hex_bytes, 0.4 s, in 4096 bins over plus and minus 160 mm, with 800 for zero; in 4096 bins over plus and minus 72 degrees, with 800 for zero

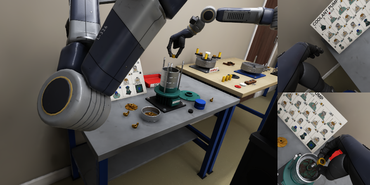R 201 208 908, -7 99 -8, -81 -1 58, 12, tips 15 32 124, 25 59 126, 6 60 125, -10 42 56, -22 41 51. L -164 155 590, 0 100 0, 41 0 -91, 96, tips 15 12 123, 21 -106 124, 4 -106 125, -13 -107 122, -28 -104 102. Base. Camera 491, 4 43 90, 100 -8 0

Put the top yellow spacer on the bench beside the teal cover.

43F62A71F7F08088A7FFF8008008008008008008008008008008008008008008008038027FE800800800000800800800800800800800800800800800800800800800800800800
